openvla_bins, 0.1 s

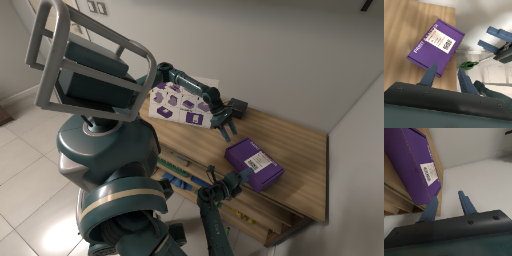R 224 189 692, 84 -25 47, 14 -74 -65, 50. L 182 35 796, 48 84 27, -63 54 -56, 50. Base. Camera 776, 3 -71 -71

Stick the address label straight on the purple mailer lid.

128 128 128 128 128 128 116 125 125 128 128 128 128 116 128 128 128
